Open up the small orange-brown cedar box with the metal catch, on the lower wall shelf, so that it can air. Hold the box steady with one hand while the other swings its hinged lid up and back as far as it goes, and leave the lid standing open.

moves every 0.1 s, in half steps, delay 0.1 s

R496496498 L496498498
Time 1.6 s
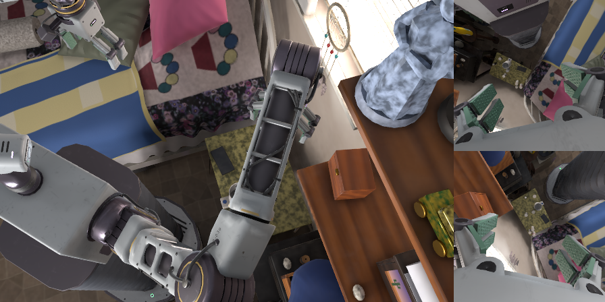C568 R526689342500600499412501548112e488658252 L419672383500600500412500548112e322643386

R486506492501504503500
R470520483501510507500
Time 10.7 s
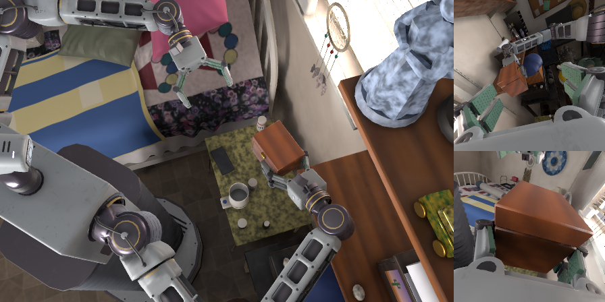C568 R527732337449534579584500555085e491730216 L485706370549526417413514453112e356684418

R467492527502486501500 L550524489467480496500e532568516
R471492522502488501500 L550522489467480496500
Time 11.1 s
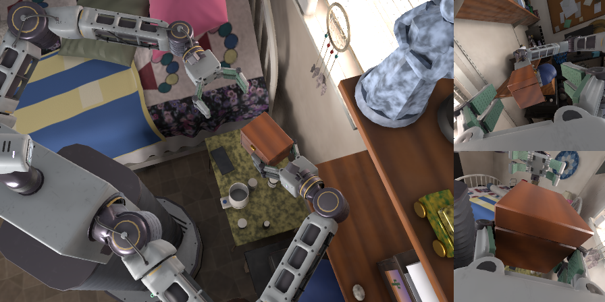C568 R521732342442534574579500562085e495729219 L497712368560506420420503440112e361698421

R487494505502496501500 L519508495486490498500
R493494501 L503500497494496498500
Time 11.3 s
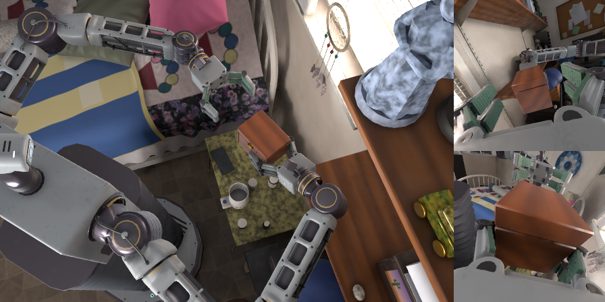C568 R520732343441534573578500563085e496729220 L500714368563501422422500437112e363703422

hold
L494496498
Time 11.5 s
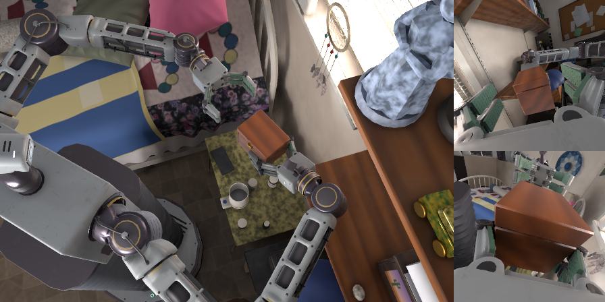C568 R520732343441534573578500563085e496729220 L500714368563500423423500437112e363703422

hold
hold
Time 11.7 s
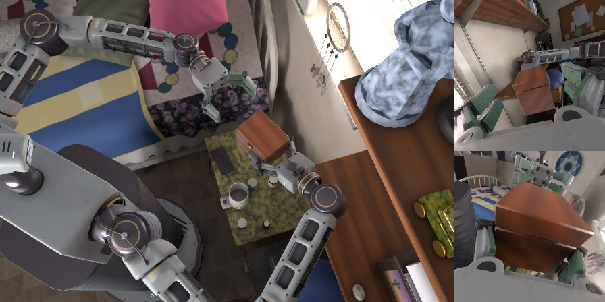C568 R520732343441534573578500563085e496729220 L500714368563500423423500437112e363703422

L494496498
L493492497
hold
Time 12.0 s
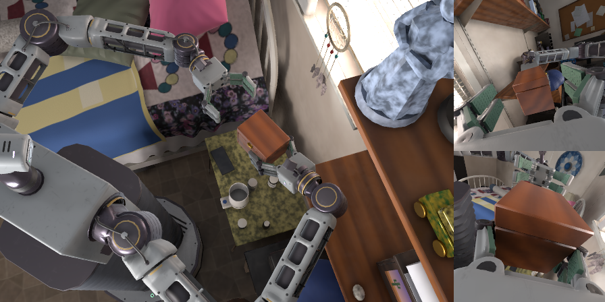C568 R520732343441534573578500563085e496729220 L500713368563500423423500437112e363703422

hold
hold
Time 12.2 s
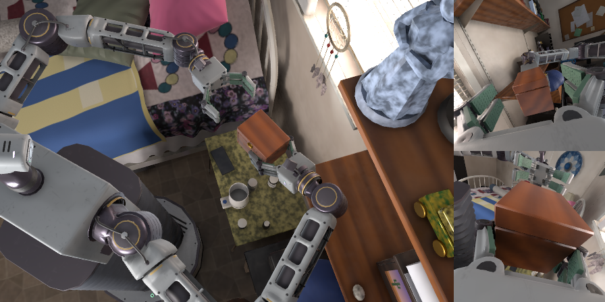C568 R520732343441534573578500563085e496729220 L500713368563500423423500437112e363703422

hold
L505498489
L517500477
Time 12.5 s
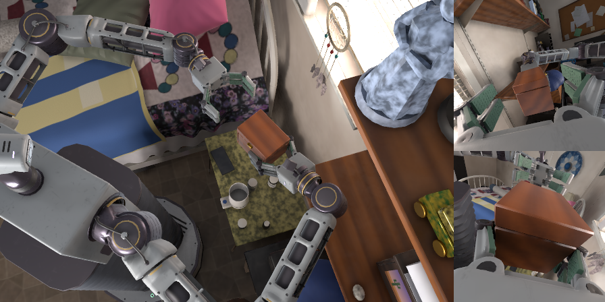C568 R520732343441534573578500563085e496729220 L500713368563500423423500437112e363703422

L527500464
L534500458
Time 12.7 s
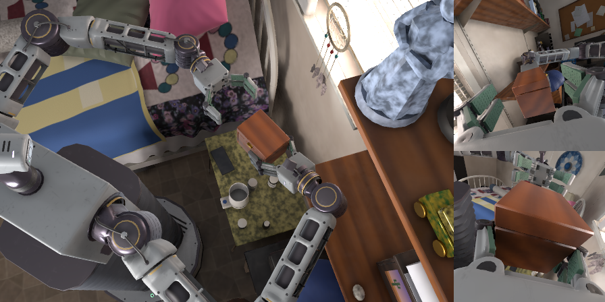C568 R520732343441534573578500563085e496729220 L502713366563500423423500437112e365704421

L533500460499498502500e542500473
L529500464e540500474
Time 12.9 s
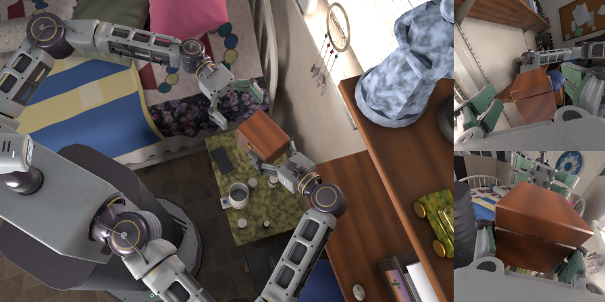C568 R520732343441534573578500563085e496729220 L507714360563501422422500437112e371704417

L518498473e531502479
L510498482
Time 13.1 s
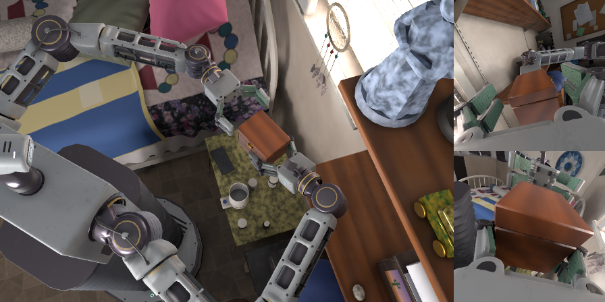C568 R520732343441534573578500563085e496729220 L510714357563501423423499437112e374704415

L502498490
hold
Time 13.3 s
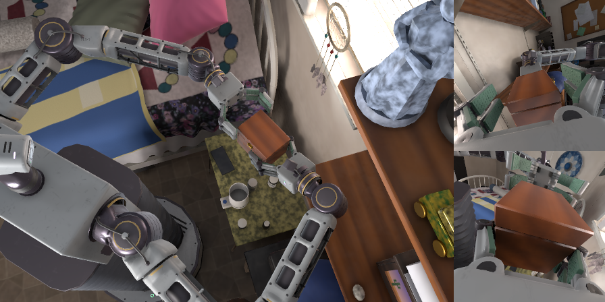C568 R520732343441534573578500563085e496729220 L511714355564501423423499436112e374704415

hold
L496498500500500500470
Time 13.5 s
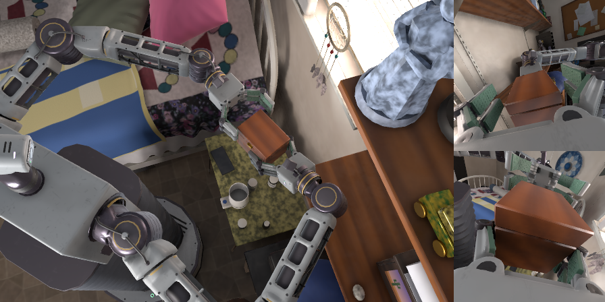C568 R520732343441534573578500563085e496729220 L512714355564501423423499436112e375704415

hold
L496496498
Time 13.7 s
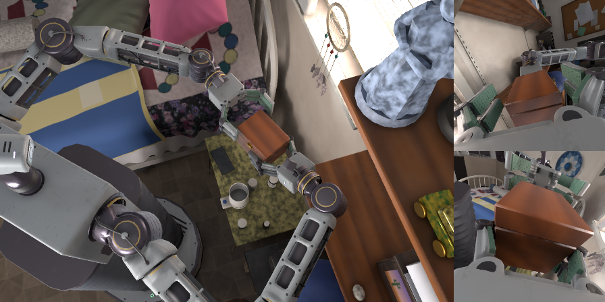C568 R520732343441534573578500563085e496729220 L512714355564501423423499436104e375704415

hold
hold
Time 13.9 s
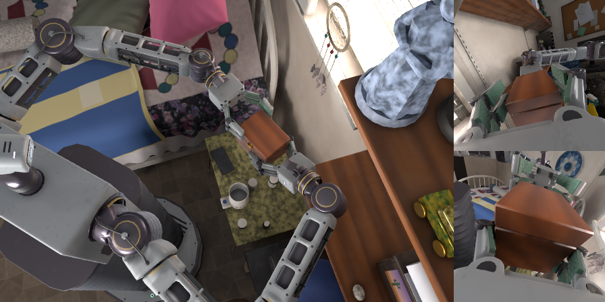C568 R520732343441533573578500563085e496729220 L512714355564501423423499436085e375704415

hold
L494496498500500500497
L496496498501500498497
L496496498501500498497
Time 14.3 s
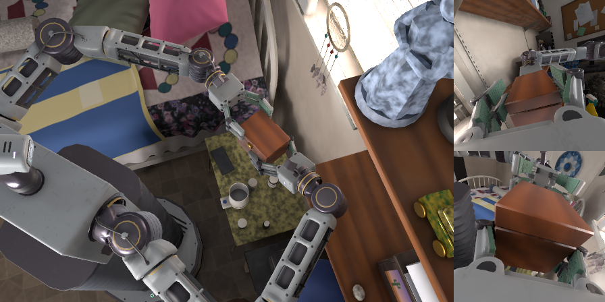C568 R520732343441533573578500563085e496729220 L512714355564501423423499436085e375704415

hold
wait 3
L499492502491500511500
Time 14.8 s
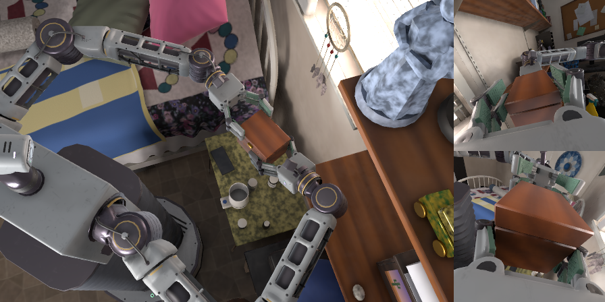C568 R520732343441533573578500563085e496729220 L512714355563501423423499437085e375704415

L502486505482500521500
L504484506477500527500
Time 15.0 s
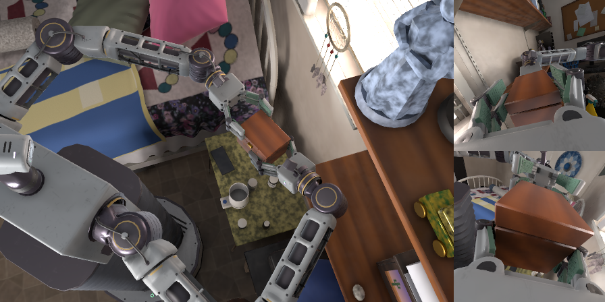C568 R520732343441533574578500563085e496729220 L512714356563501423423492437085e375703414

L507486505476498529500
L508486508476498529497
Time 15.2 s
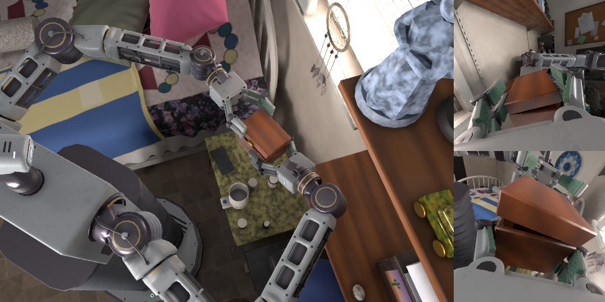C568 R520732343441533574578500563085e496729220 L513712356563501423425478438085e376701413

L509488508475500526500e520488480
L509488510475500526500
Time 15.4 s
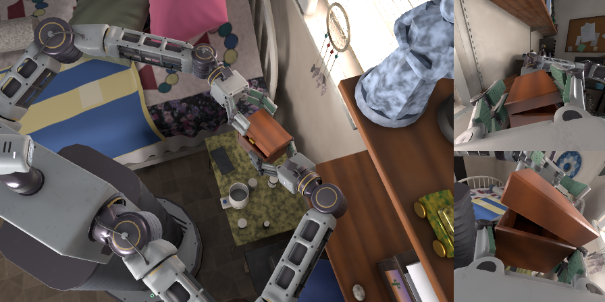C568 R520732343441533574578500563085e496729220 L514711357563501423428464441085e377699411

L509488508477498527500
L509492510476498529500
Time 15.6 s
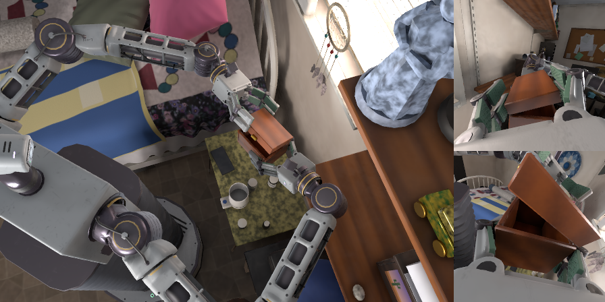C568 R520732343441533574578500562085e496729220 L515710358563500422432452445085e378698410

L510492511476498529500
L510494511477498527500
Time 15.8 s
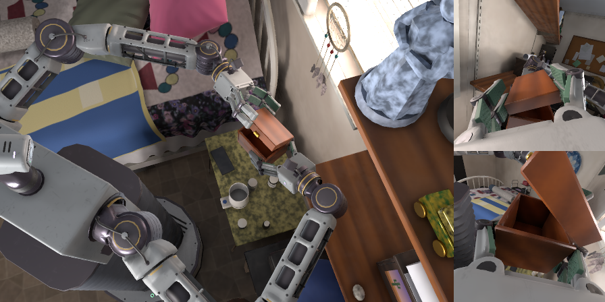C568 R520732343441534574578501562085e496729220 L517710359563500422438440450085e380697408

L510494511479498528500
L510496511478498530500
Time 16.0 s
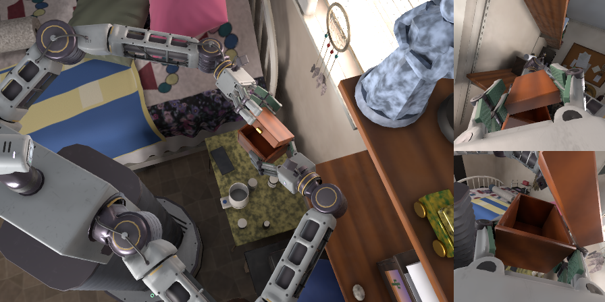C568 R520732343441534574578501562085e496729220 L518709361563500422445429456085e381696407

L510498511476498529500
L510500511476498529500e523500477
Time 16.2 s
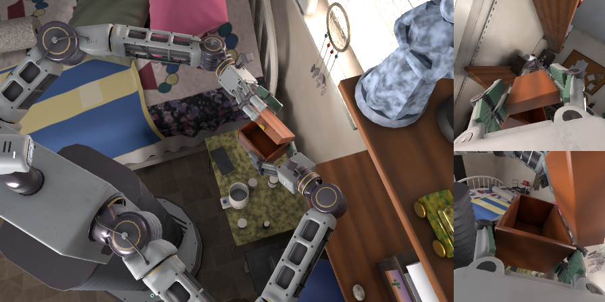C568 R520732343441534574578501562085e496729220 L520709362563501422454420462085e382696405

L512502512477498527500
L510504511479498528500
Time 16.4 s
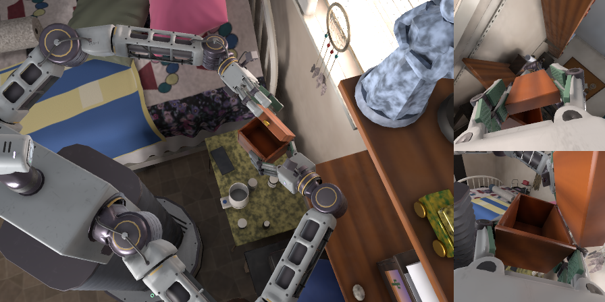C568 R520732343441534573578501562085e496729220 L521709363563500422463412470085e384696404

L510506511479498528500
L509506508480498526506
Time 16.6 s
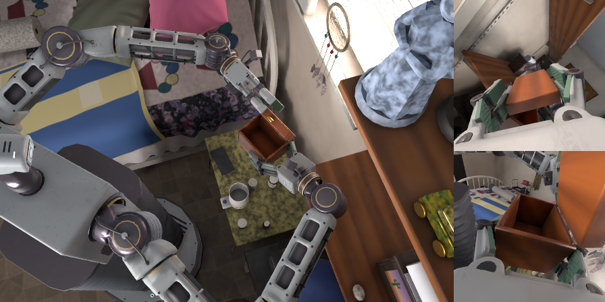C568 R520732343441534573578501562085e496729220 L523709364563500422473406478085e386696402

L508506508483498523500
L504504506488498517500
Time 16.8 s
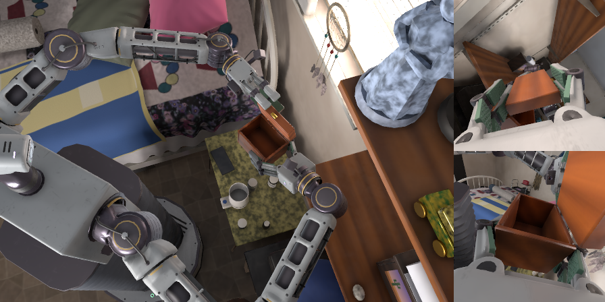C568 R520732343441534573578501562085e496729220 L524710365563500422480403484085e386697402

L501504503493498510500
L499502502498498506500
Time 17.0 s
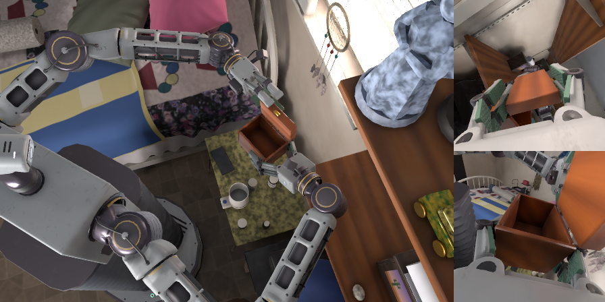C568 R520732343441534573578502562085e496729220 L525710366563500422488401490085e387697401

hold
hold
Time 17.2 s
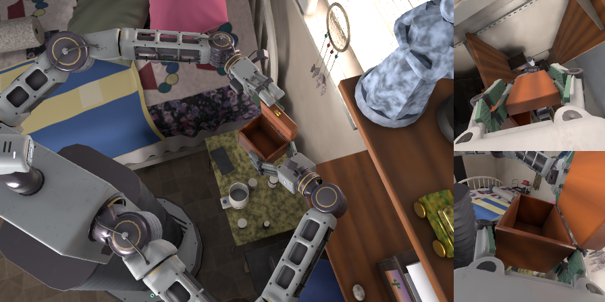C568 R520732343441534573578502562085e496729220 L525710366563500422489401491085e388697400

L494496498500500500500
hold
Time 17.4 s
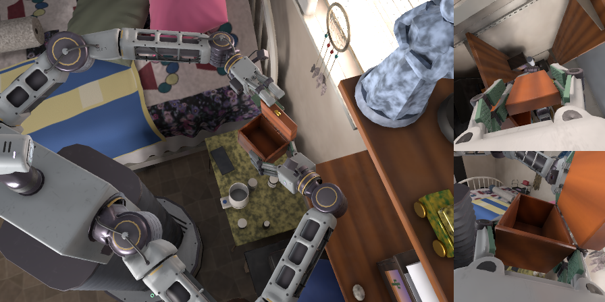C568 R520732343441534573578502562085e496729220 L525710366563500422489401491085e388697400

hold
hold
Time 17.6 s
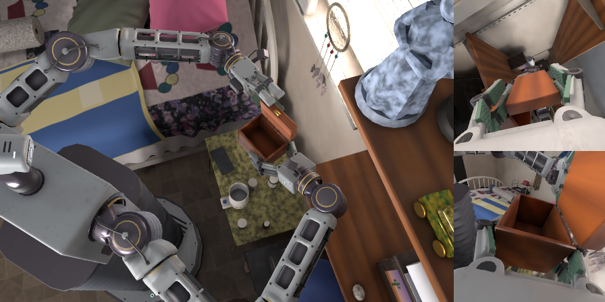C568 R520732343441534573578502562085e496729220 L525710366563500422489401491085e388697400

L494496498500500500500
hold
hold
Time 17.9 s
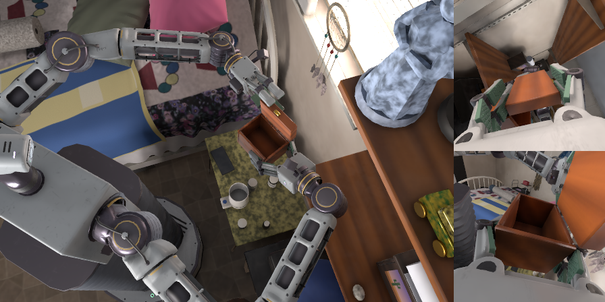C568 R520732343441534573578501562085e496729220 L525710366563501422489401490085e388697400

hold
L494498498500500500521
hold
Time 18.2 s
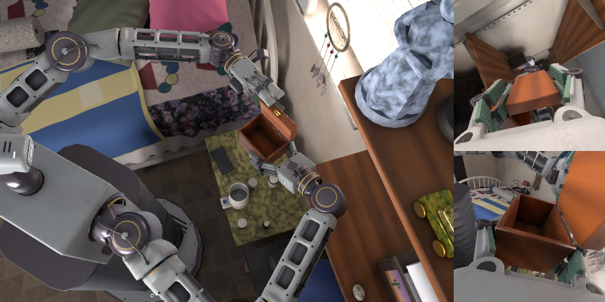C568 R520732343441534573578501562085e496729220 L525710366563501422489401490085e388697400

hold
hold
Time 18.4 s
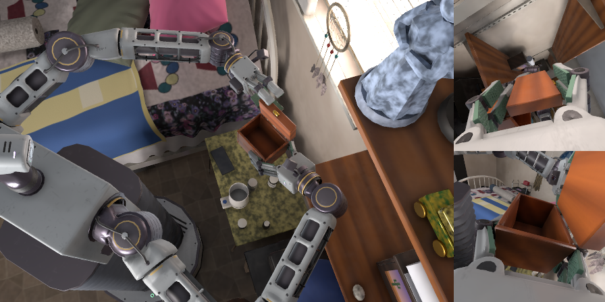C568 R520732343441534573578500563085e496729220 L525710366563501422489401490105e388697400

hold
L485496513499498502500
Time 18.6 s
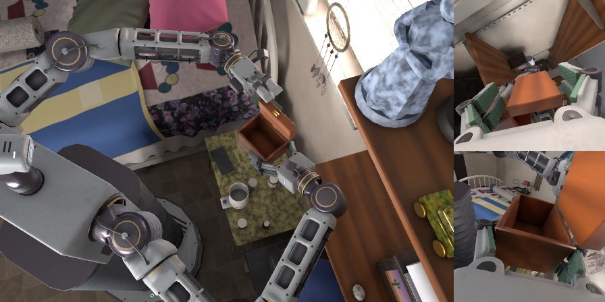C568 R520732343441534573578500563085e496729220 L525710366563501422489401490106e388697400

L469498537
R504496491500504500500 L450494559500498500500
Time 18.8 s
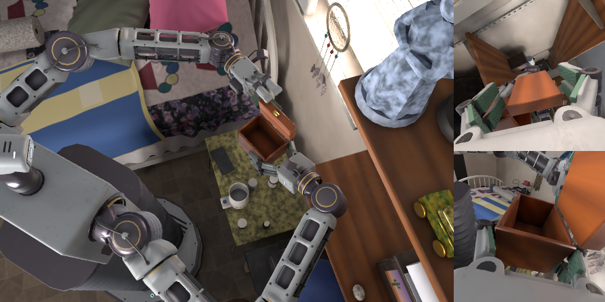C568 R520732343441534573578500563085e496729220 L523710368563501423490401491106e385696403

R516496479500510500500 L437490571
R535496461500518500500 L436486568e458488532
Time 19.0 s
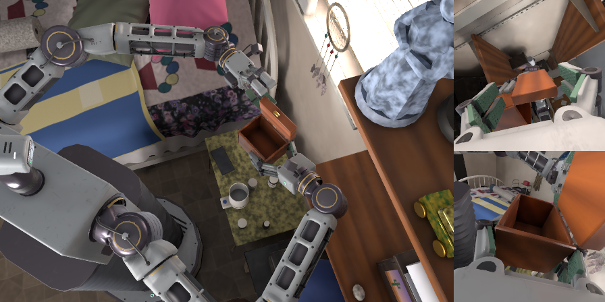C568 R521732342441534574578500562085e495729220 L520710373564501423490401491106e382696406

R551498442500524500500 L446488555e469490521
R563500429502528501500 L464490532e484496511
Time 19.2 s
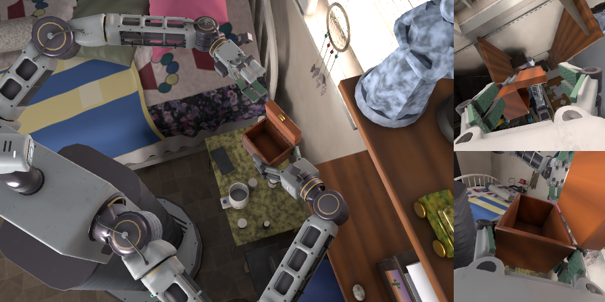C568 R526732338448534578583500555085e490730215 L512709383564501423490401491106e374693412

R573500427502530501500 L483494510
R577502433500532500500
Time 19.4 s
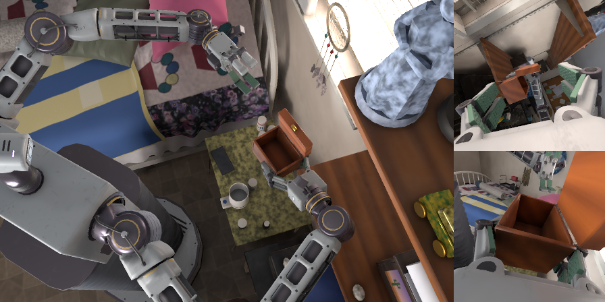C568 R533733330457534584589500546085e485731212 L509708385564501423490401491106e373692412

R580504441500534500500e478506486 L498498499
R584504452500534500500e488506493
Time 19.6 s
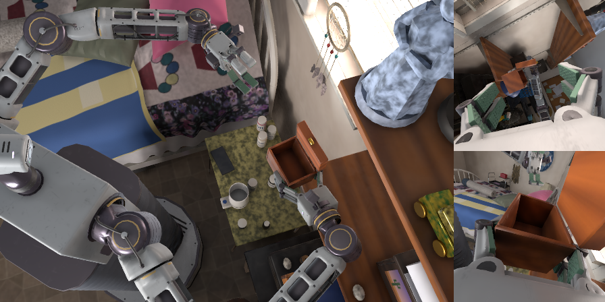C568 R542733322467534588594500535085e482731210 L509708385564501423490401490106e373693412

R589504467501534498500e502498501
R591506485501534498500e514494508
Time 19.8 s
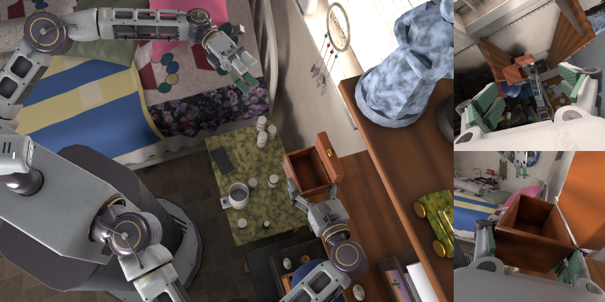C568 R552734318478534591597501523085e481731209 L509708385564501423490401491106e373693412

R595506507500534500500e529494519
R587512520500530500500e537494525
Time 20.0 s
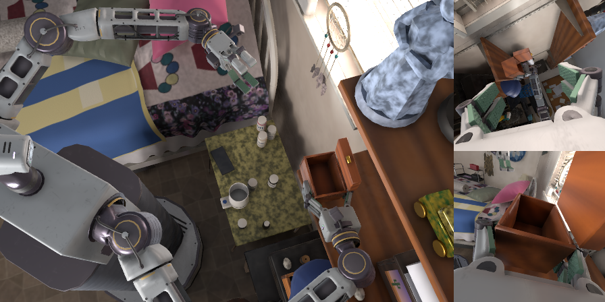C568 R562736317490534594599500511085e484731211 L509708385564501423490401491106e373693412

R575518524501522498500
R549526517501514498500
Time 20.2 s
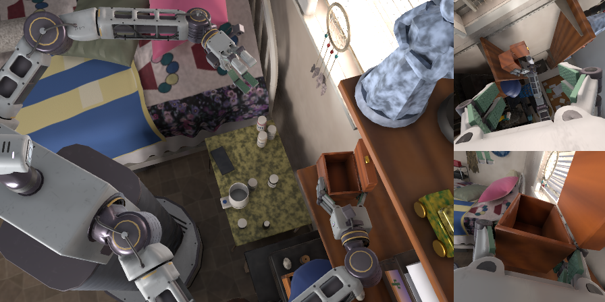C568 R572738319499534594600500501085e487730213 L509708385564501423490401491106e373693412

R522524510
R505522504
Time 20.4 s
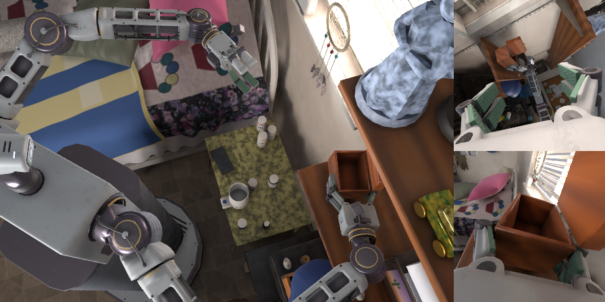C568 R577741320503534594600500497085e488730214 L509709385564501423490401491106e373693412

R497514501
R496508500
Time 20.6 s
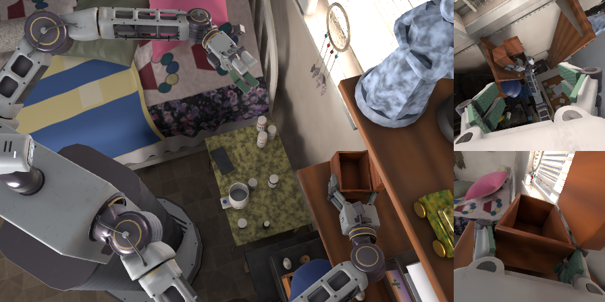C568 R578744321503534594600500497085e489730214 L509708385564501423490401491106e373692412

hold
hold
